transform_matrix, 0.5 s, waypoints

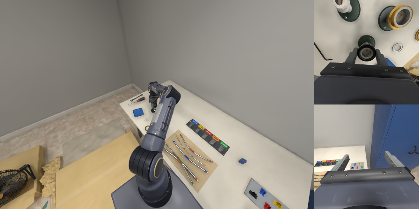R 247 -390 568, 93 -3 -37, 0 -100 9, 110. L 405 663 78, 0 0 -100, -91 -42 0, 54. Base. Head 55 45. Camera 19 69 799, 41 58 -71, 82 -58 0
right matrix: 0.372 -0.001 0.928 0.247 0.079 -0.996 -0.033 -0.390 0.925 0.086 -0.370 0.568; gripper: 0.110
left matrix: 0.421 -0.907 0.003 0.405 -0.907 -0.421 -0.003 0.663 0.004 -0.001 -1.000 0.078; gripper: 0.054
base: 0.000 0.000 0.000
head: 0.957 0.786

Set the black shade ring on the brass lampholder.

right matrix: 0.371 -0.001 0.929 0.247 0.079 -0.996 -0.033 -0.390 0.925 0.085 -0.369 0.568
left matrix: 1.000 0.028 0.003 0.404 0.028 -1.000 -0.005 0.662 0.003 0.005 -1.000 0.079; gripper: 0.047
head: 0.955 0.786
